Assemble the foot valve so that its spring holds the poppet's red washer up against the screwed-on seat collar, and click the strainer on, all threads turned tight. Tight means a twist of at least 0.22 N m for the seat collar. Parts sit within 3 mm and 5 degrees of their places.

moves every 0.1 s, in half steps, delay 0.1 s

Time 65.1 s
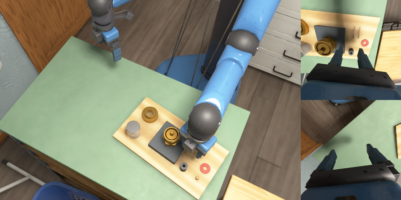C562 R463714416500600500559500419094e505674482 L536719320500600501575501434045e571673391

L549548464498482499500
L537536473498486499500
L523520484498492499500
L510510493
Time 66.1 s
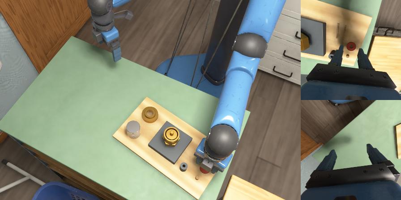C562 R463714417500600500559500419094e505674482 L546729312500600500583500444045e576672387

hold
L500516500
L502534499
L502538499
L501532498
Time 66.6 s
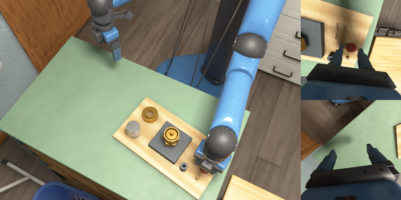C562 R463714417500600500559500419094e505674482 L546733312500600500583500444045e576672387

L500518500
hold
hold
L500498500500500500485
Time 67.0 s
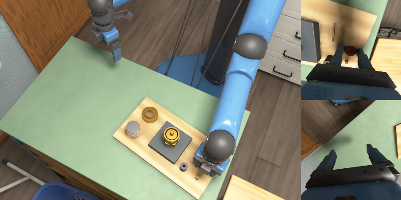C562 R463714416500600500559500419094e505674482 L546738312500600500583500444045e576671386

hold
hold
hold
L499500502500500500494
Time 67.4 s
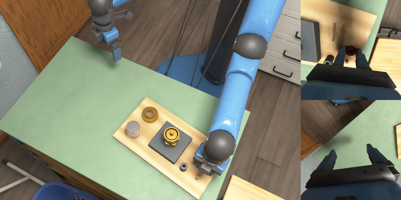C562 R463714417500600500559500419094e505674482 L546737312500600500583500444033e575671386

hold
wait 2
L499478502
L492456506
L473438522
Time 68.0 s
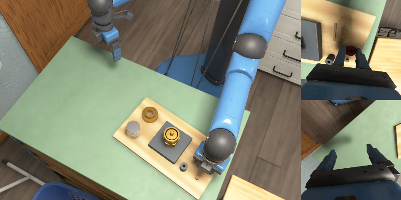C562 R463714416500600500559500419094e505674482 L546734312500600500583500444033e576672387

L454430537
L439428547
L434432550
L439440549
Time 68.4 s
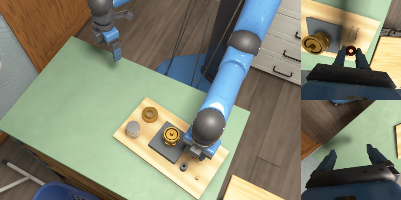C562 R463714417500600500559500419094e505674482 L533717322500600499583500444033e571673391

L444450545
L450468538
L455486533
L465498528
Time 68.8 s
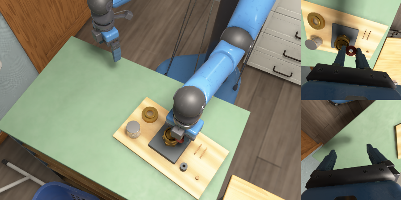C562 R463714417500600500559500419094e505674482 L523710330500600500583500444033e567673393

L473502522
L484502514
L492500506
hold
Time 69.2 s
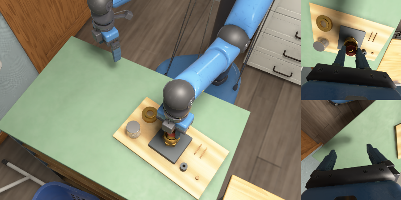C562 R463714417500600500559500419094e505674482 L518710334500600500583500444033e565673395

hold
hold
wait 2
L500508500
L500514500
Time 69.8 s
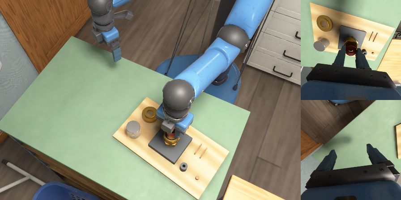C562 R463714417500600500559500419094e505674482 L518710334500600500583500444033e565673395

L500516500
L500514500
L502514501
L502514501
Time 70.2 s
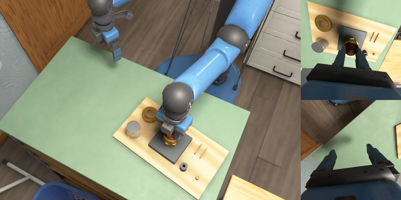C562 R463714417500600500559500419094e505674482 L518714334500600500583500444033e565673396

hold
L500502500
hold
hold
